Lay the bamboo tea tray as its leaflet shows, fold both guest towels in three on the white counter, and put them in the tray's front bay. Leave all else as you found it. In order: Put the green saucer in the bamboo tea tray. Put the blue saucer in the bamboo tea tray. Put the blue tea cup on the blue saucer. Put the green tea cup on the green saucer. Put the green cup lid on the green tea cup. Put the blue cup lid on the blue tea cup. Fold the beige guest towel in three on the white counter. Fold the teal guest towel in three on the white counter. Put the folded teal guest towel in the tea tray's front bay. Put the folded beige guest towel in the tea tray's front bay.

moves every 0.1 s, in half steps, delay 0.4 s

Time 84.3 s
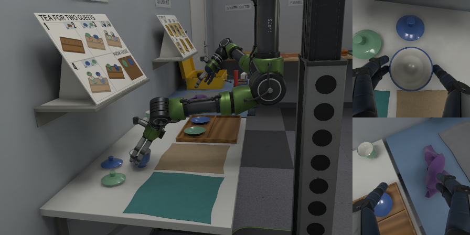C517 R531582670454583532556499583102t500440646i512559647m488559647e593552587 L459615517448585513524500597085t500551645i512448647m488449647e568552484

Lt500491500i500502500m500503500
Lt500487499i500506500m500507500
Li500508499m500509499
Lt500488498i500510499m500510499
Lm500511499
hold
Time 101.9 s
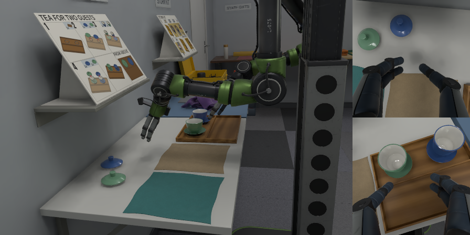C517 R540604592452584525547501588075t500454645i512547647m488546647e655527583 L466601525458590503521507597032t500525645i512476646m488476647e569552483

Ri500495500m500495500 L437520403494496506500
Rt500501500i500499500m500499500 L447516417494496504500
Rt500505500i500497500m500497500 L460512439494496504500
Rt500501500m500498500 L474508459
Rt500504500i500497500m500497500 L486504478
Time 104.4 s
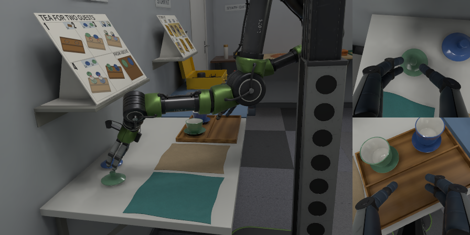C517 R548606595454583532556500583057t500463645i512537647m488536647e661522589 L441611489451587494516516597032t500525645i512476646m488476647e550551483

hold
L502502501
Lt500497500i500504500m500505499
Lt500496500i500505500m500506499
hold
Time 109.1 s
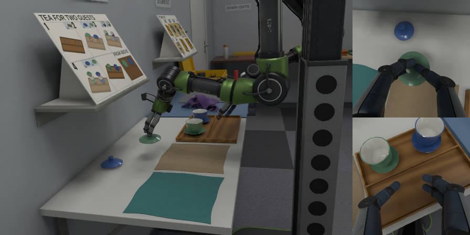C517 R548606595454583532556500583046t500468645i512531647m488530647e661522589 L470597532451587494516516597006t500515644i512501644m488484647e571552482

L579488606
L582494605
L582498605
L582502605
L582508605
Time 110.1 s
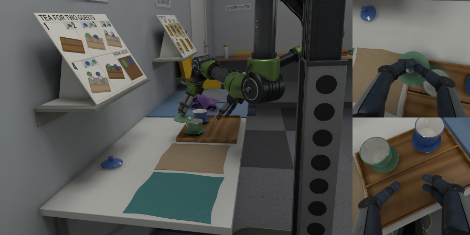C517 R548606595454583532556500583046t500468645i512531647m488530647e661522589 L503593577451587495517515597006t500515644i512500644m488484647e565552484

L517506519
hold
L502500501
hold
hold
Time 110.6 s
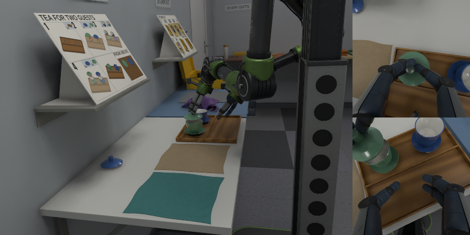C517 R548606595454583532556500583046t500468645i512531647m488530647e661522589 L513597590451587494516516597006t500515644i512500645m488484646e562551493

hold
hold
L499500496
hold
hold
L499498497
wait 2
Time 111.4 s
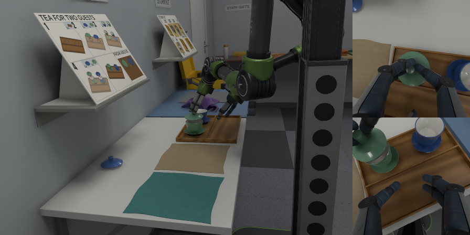C517 R548606595454583532556500583046t500468645i512531647m488530647e661522589 L514597591451587494516516597006t500515644i512500645m488484646e562551494

L501510498
L501520498
L501526498
L500522500
L500514500
Lt500495498m500511496
L501502498t500498500i500500501m500504499
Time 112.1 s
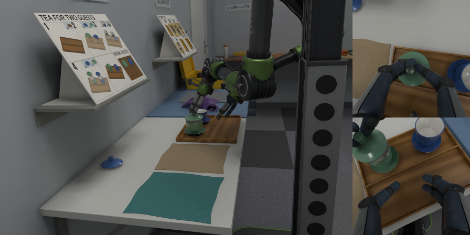C517 R548606595454583532556500583046t500468645i512531647m488530647e661522589 L514598591451587494516516597006t500515644i512500645m488484646e562551494

Lt500501500i500499500m500499500
Lt500502500i500498500m500498500
Lt500503500i500496500m500497500
Lt500503500i500496500m500497500
hold
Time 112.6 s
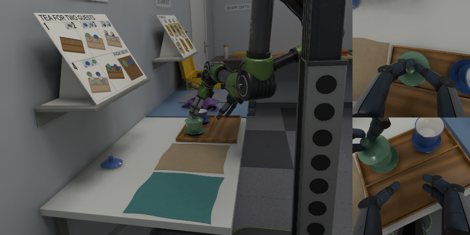C517 R548606595454583532556500583046t500468645i512531647m488530647e661522589 L514601591451587494516516597006t500515644i512500645m488484646e562551494

Lt500499500i500495501m500499500
Lt500501500i500485501m500499499
L501498498t500505501i500481502m500496500
L500496500t500506501i500484501
L500494500
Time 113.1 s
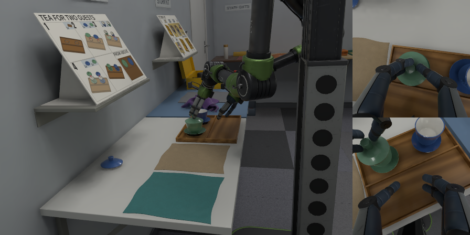C517 R548606595454583532556500583046t500468645i512531647m488530647e661522589 L514602591451587494516516597014t500519645i512497645m488480647e562551494

L500494500i500496500
Li500498500
Lt500501500
hold
hold
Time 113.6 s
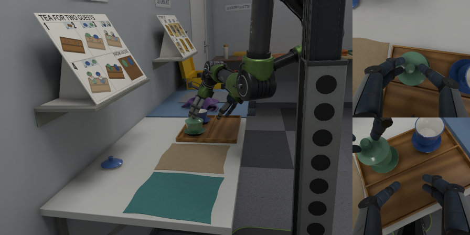C517 R548606595454583532556500583046t500468645i512531647m488530647e661522589 L514601591451587494516516597029t500524646i512478647m488477647e562551494

L500482494
R501498498 L494466487
L468464465
L436474441501502503500
L412492420501502504500
L398506411502500507500
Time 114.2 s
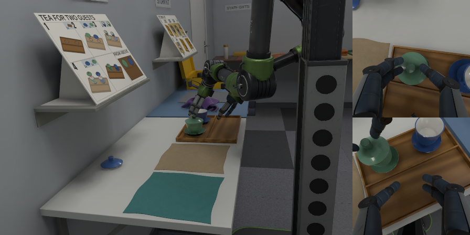C517 R548606595454583532556500583046t500468645i512531647m488530647e661522589 L514599591451587494516516597032t500525646i512476647m488476647e562551494

L393514407501498509500
L393518407499498510500
L395516408499498510500
L396518406499498510500
L396518406499496510500
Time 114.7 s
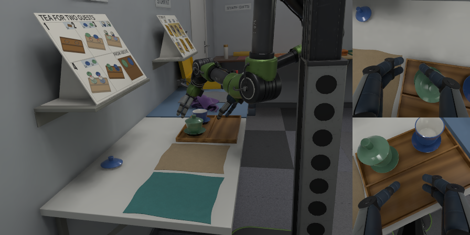C517 R548606595454583532556500583046t500468645i512531647m488530647e661522589 L499596577449586495517515597032t500525646i512476647m488476647e563552487

L394518405498496512500
L394520405499496510500
L393520407499498510500
L395522408499498510500
L395520408499496510500
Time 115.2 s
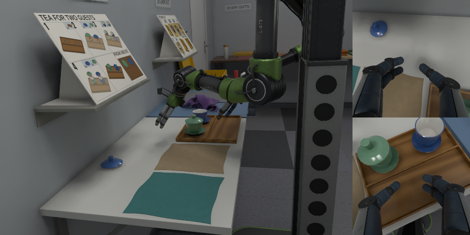C517 R548606595454583532556500583046t500468645i512531647m488530647e661521589 L474600556443582494514517598032t500525646i512476647m488476647e566552483

L395522408499496510500
L396520410499496510500
L404520417499496510500
L418516426
L441512445498498506500
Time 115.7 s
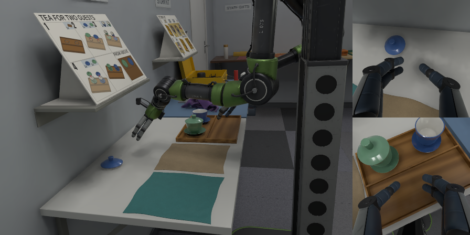C517 R548606595454583532556500583046t500468645i512531647m488530647e661522589 L454605538438578492511518598032t500525646i512476647m488476647e563552485

L460508463
L480504480
L491500490499500502500
hold
hold
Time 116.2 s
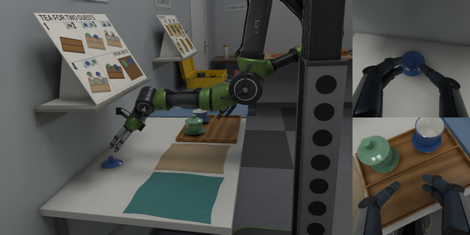C517 R548606595454583532556500583046t500468645i512531647m488530647e661522589 L436608523434575491508519598032t500525646i512476647m488476647e554551488

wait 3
L502500501
L504500501
hold
L502498501
hold
hold
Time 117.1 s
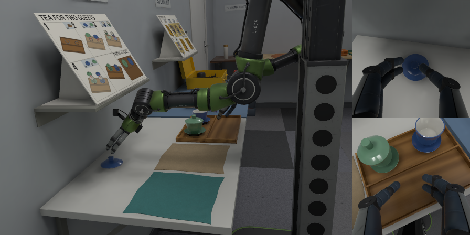C517 R548606595454583532556500583046t500468645i512531647m488530647e661522589 L434609521434574490508520598032t500525646i512476647m488476647e552551488

L493510502
L486522504
L479534505502500501500
L478540507
L481538506
L488528504
L495516502
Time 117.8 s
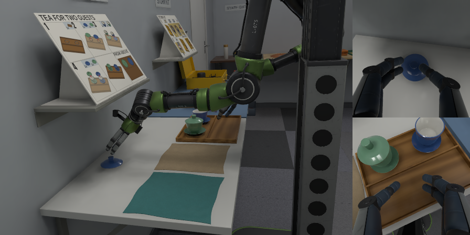C517 R548606595454583532556500583046t500468645i512531647m488530647e661522589 L432611522434574490508520598032t500525646i512476647m488476647e549550488

L498506499
hold
Lt500495500i500504500m500505500
Li500505500
Lt500495500i500505500m500505500
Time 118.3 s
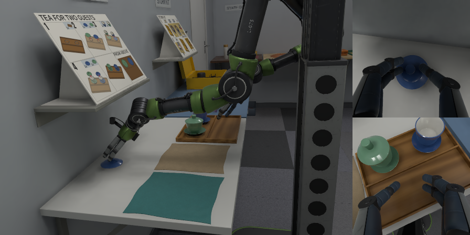C517 R548606595454583532556500583046t500468645i512531647m488530647e661522589 L429617523434574491508519598032t500525646i512476647m488476647e546550489

Lt500495500i500505500m500505500
Lt500495500i500505500m500505500
Lt500495500i500505500m500505500
Lt500495500i500505500m500506500
Lt500500499i500505500m500501500
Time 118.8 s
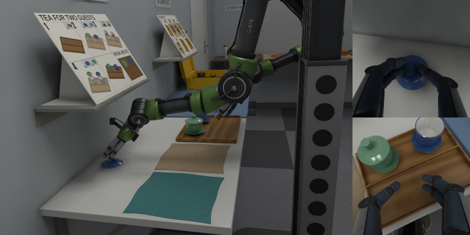C517 R548606595454583532556500583046t500468645i512531647m488530647e661522589 L429617523433574491508519598022t500520646i512481647m488481647e545550489

Lt500500499i500505500
Li500505500
Li500505500
Li500505500
Li500501500m500503499
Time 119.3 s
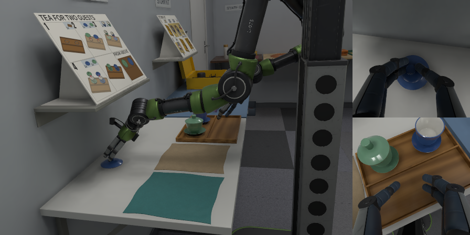C517 R548606595454583532556500583046t500468645i512531647m488530647e661522589 L429617523433574491508519598014t500517646i512488647m488483648e545550489

Lt500496499i500502499m500506498
Lt500492497i500504497m500509497
Lt500489496i500506497m500510497
hold
Li500504499m500511497
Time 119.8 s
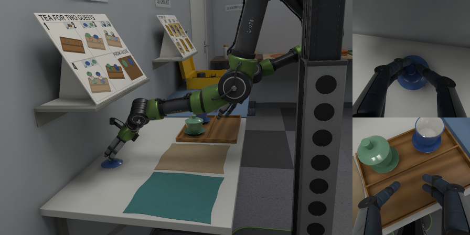C517 R548606595454583532556500583046t500468645i512531647m488530647e661522589 L429617523433574491508519598012t500517645i512493647m488483647e545550489

Lm500512496
hold
hold
hold
L506494506
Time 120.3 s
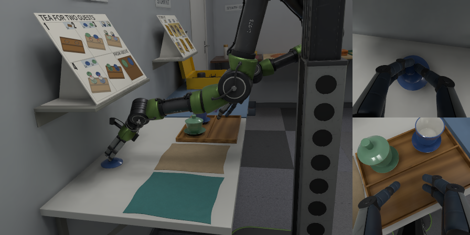C517 R548606595454583532556500583046t500468645i512531647m488530647e661522589 L429617523433574491508519598006t500514644i512499644m488484647e545550489

L514488515
L527476531
L543464547500502500500
L559454566498504499500
L571448582
L580450592500504500500
L582454597500504500500
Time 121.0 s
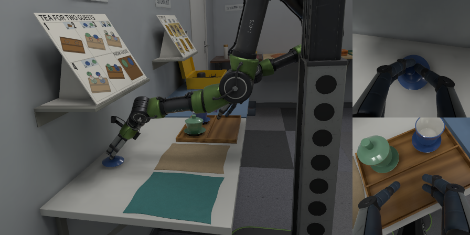C517 R548606595454583532556500583046t500468645i512531647m488530647e661522589 L432615526433574491508519598005t500514644i512500644m488484647e549550489

L585460600501506498500
L585464602
L587468601501504498500m500513495
L587468603501504498500
L587468603501506498500
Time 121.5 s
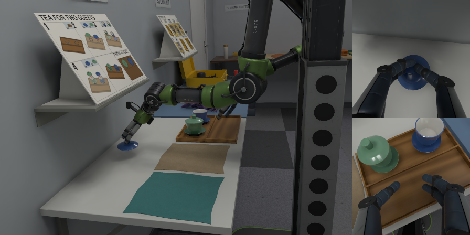C517 R548606595454583532556500583046t500468645i512531647m488530647e661522589 L445606542434574492510520597005t500514644i512500644m488484647e556551489

L585468602499506497500
L585470602499506497500
L587472603
L589476604501504496500
L589476604501506496500
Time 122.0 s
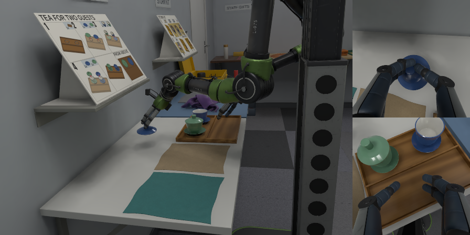C517 R548606595454583532556500583046t500468645i512531647m488530647e661522589 L463599564434575494514520597005t500514644i512500644m488484647e559551490

L589480604
L589484604501506498500
L592492600
L592494600502506501500
L594500599502506501500
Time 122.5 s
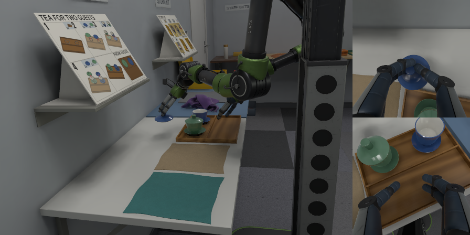C517 R548606595454583532556500583046t500468645i512531647m488530647e661522589 L481594586435576495517520596005t500514644i512500644m488484647e558551497

L594506599501506503500
L595512597501506503500
L594518593503506503500
L585518583503506503500
L573518570
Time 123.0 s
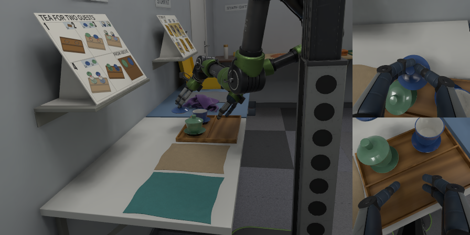C517 R548606595454583532556500583046t500468645i512531647m488530647e661522589 L502592610435576498521520596005t500514644i512500644m488484647e558547512

R499498497 L554514551504504501500t500493498m500514495
L537512532
L520506516502502501500
hold
hold
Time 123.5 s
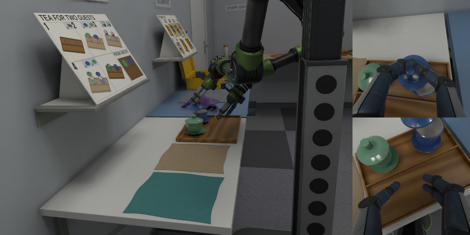C517 R548606595454583532556500583046t500468645i512531647m488530647e661522589 L518595627433574501524520595005t500514644i512500644m488484647e561543524

hold
hold
hold
hold
L499500497
hold
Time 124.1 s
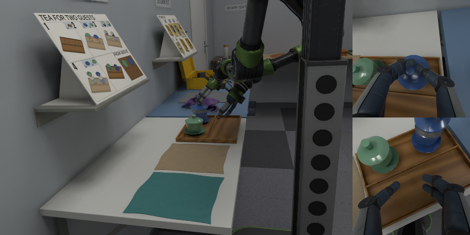C517 R548606595454583532556500583046t500468645i512531647m488530647e661522589 L523597631433574502525519595005t500514645i512500644m488484647e562541528

hold
L499510496
L498520495
L498524495
L499520497
L501512498
L501506498t500495498m500511496
Lt500498500m500504499
Lt500501500i500499500m500499500
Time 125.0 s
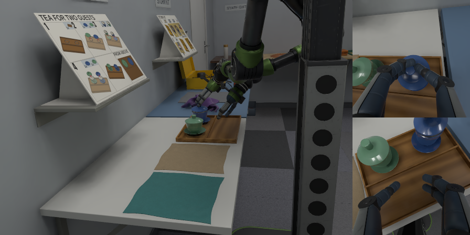C517 R548606595454583532556500583046t500468645i512531647m488530647e661522589 L523600631433574502525519595005t500514645i512500644m488484647e562541528

Lt500502500i500497500m500498500
Lt500503499i500496500m500497499
Lt500503500i500495501m500496500
Lt500503500
Lt500501500i500490501m500499500
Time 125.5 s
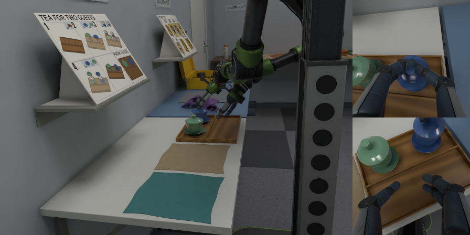C517 R548606595454583532556500583046t500468645i512531647m488530647e661522589 L523601631433574502525519595007t500516645i512500644m488483648e562541528

Lt500502501i500486502m500499500
L501498498t500505500i500483502m500497499
L501496498t500506500
L501494498i500492501
L499492497t500502500
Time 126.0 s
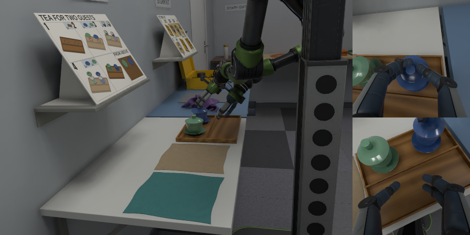C517 R548606595454583532556500583046t500468645i512531647m488530647e661522589 L523601631433574502525519595016t500519645i512494644m488479647e562541528

hold
hold
hold
hold
R501496498 L501496498
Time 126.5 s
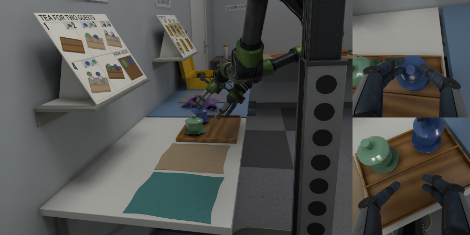C517 R548606595454583532556500583046t500468645i512531647m488530647e661522589 L523601631433574503525519595031t500525645i512477646m488476647e562541528

R501484498e501484492 L501484498e499484502
R501468498e500466494 L501466498e499466502
R499448496e501450496 L501448498e499450502
R499436496e503442497 L501434498e500446500
R499434496e503442497 L501434498e500446500
R501440498e503444499 L501440498e500446500
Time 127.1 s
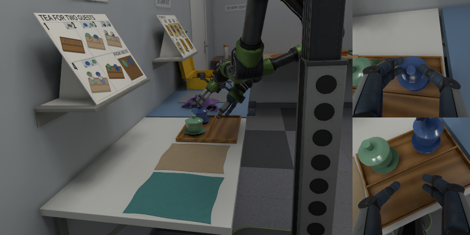C517 R548603595454583532556500583046t500468645i512531647m488530647e661519588 L522598631433574502525519595031t500525645i512477647m488476647e562539527

R501444498e500446500 L501446498e499446502
R499444497e500446500 L501446498e499446502
R499446497e500446500 L501446498e499446502
R499450496e498448499 L499448497e499446502
R501460496e496450501 L499458497e499444504
